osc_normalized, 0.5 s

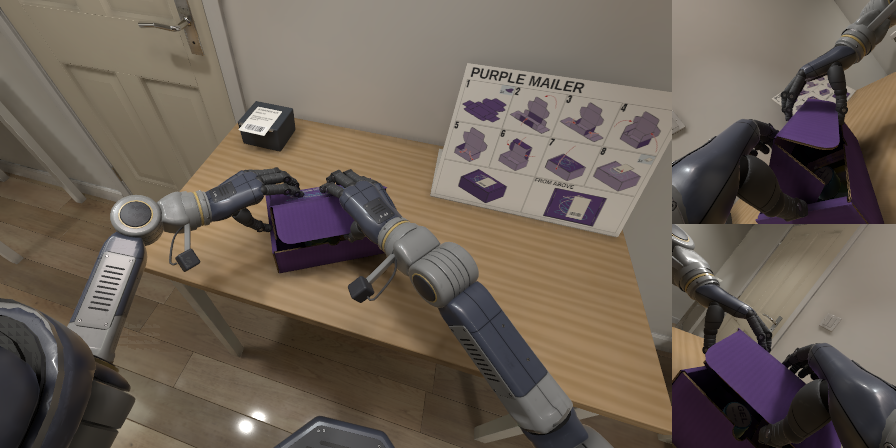R 488 94 924, 46 48 -74, 52 54 67, 83, tips 16 -3 124, 21 95 126, 4 94 125, -13 95 122, -27 95 107. L 485 205 903, 42 -49 -76, -52 56 -65, 80, tips 15 1 125, 20 -95 125, 4 -94 125, -13 -95 122, -28 -93 107. Base. Head 12 52. Camera 105 16 1385, 60 13 -79, 21 -98 0

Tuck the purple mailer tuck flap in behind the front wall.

[0.061, 0.030, -0.052, 0.000, 0.000, 0.000, -0.47, -0.004, 0.026, 0.001, 0.000, 0.000, 0.000, 0.000, 0.000, 0.000, 0.000, 0.000, 0.000, 0.000, 0.000, 0.000, -0.005, -0.044, -0.033, 0.228, 0.072, -0.150, -0.43, 0.006, -0.033, 0.004, 0.010, 0.008, 0.000, 0.000, 0.000, 0.000, 0.000, 0.000, 0.000, 0.000, 0.000, 0.000, 0.000, 0.000, 0.000, 0.000, 0.000]
